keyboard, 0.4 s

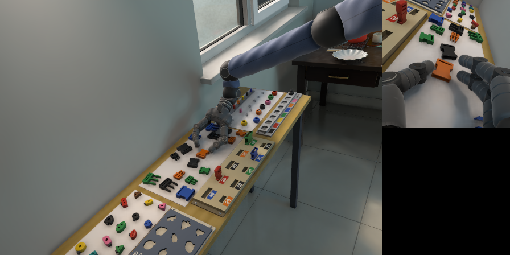R -48 654 910, -53 43 -73, -85 -29 44, 40, tips 0 -32 177, 15 30 178, -15 31 178. Base. Camera 691, -8 53 85, 99 16 0

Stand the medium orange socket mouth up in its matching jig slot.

> f2 k3 e2 l2 x1
